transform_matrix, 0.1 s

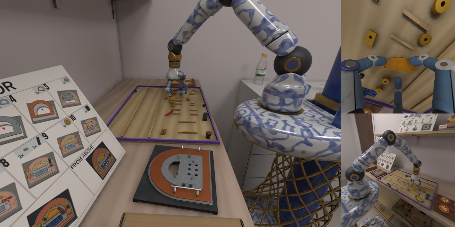R 485 -267 28, 0 0 -100, 100 2 0, 55, tips 0 -35 137, 30 17 137, -31 18 136. Base. Camera 451 669 348, 5 -90 -42, -100 -6 1
matrix: -0.021 1.000 0.001 0.485 1.000 0.021 0.000 -0.267 0.000 0.001 -1.000 0.028; gripper: 0.055; thumb: 0.000 -0.035 0.137; index: 0.030 0.017 0.137; middle: -0.031 0.018 0.136
base: 0.000 0.000 0.000

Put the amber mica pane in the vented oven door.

matrix: -0.029 1.000 0.001 0.485 1.000 0.029 0.008 -0.267 0.008 0.002 -1.000 0.014; thumb: 0.000 -0.036 0.137; index: 0.030 0.018 0.136
